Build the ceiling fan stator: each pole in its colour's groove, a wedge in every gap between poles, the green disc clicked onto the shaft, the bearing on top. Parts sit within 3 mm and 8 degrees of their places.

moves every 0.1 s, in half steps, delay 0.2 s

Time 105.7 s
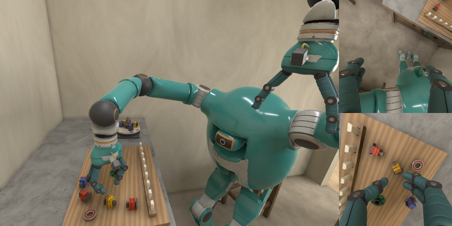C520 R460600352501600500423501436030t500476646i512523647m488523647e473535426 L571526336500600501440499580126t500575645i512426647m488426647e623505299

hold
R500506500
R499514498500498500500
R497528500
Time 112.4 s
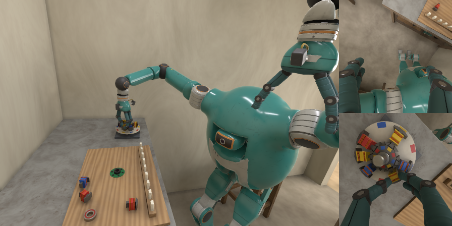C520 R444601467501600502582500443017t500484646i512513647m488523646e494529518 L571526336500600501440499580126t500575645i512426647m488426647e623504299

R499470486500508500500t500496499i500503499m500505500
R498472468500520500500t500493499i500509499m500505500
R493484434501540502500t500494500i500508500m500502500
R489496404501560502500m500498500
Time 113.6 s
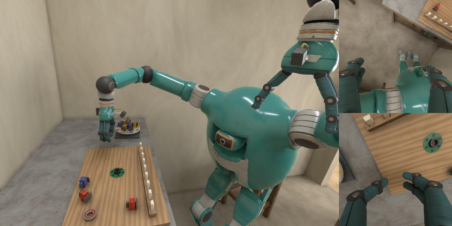C520 R438594415501600501486501401030t500476645i512523646m488523646e470531485 L571526336500600501440499580126t500575645i512426647m488426647e623505299

R488500374500580503500e492500375
R488504374500580503500e501506371
R489518385498574501500e510516379
R489528398498564501500
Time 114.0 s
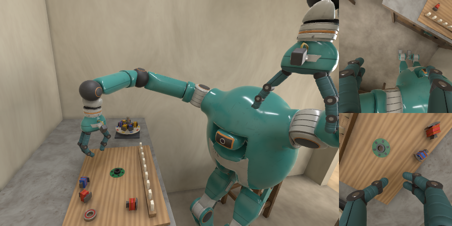C520 R435594387500600501432501427030t500476645i512523646m488523646e466532458 L571526336500600501440500580126t500575645i512426647m488426647e623504299

R492526432498544501500
R497522464498524501500
R498510488498510501500
R499502498
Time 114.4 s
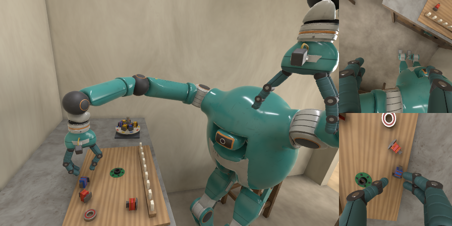C520 R434600369500600500408500460030t500476645i512523646m488523646e469537435 L571526336500600501440499580126t500575645i512426647m488426647e623504299

R498500501
hold
R500502500
R498506501
R496514501
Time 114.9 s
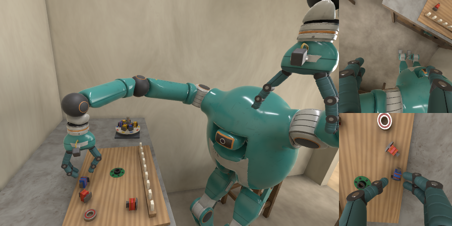C520 R433600368500600500407500462030t500476645i512523646m488523646e469538433 L571526336500600501440499580126t500575645i512426647m488426647e623504299

R494528499
R496540501
R498534501
R500520500
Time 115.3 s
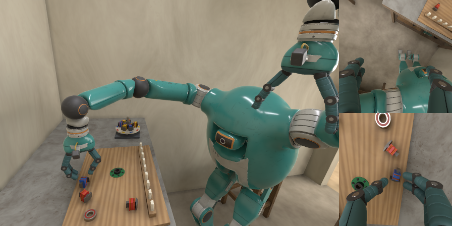C520 R433603368500600500407500462030t500476645i512523646m488523646e469540433 L571526336500600501440499580126t500575645i512426647m488426647e623504299

R500508500
R500502500
hold
hold
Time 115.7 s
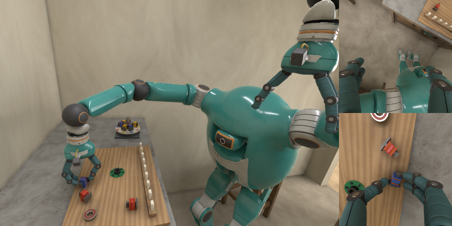C520 R432609368500600500408500462030t500476645i512523646m488523646e469542433 L571526336500600501440499580126t500575645i512426647m488426647e623504299

Rt500510500m500488500
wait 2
Rm500495500
Rt500504500m500494500
Rt500505500m500492499
